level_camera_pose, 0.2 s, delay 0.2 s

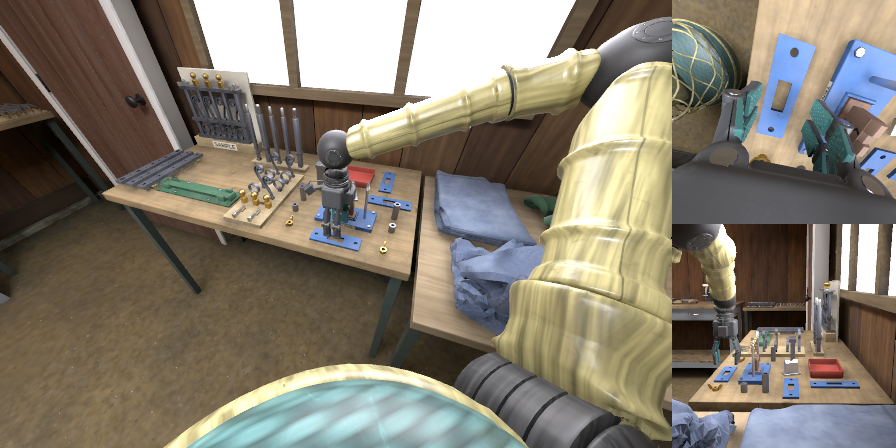R 1 452 493, 0 100 0, 32 0 95, 64. Base. Head -21 42. Camera 514, 0 67 74, 100 0 0
R500613373500600500532500595064 B500500500 E500500

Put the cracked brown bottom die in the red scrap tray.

R505601389500600500532500595064
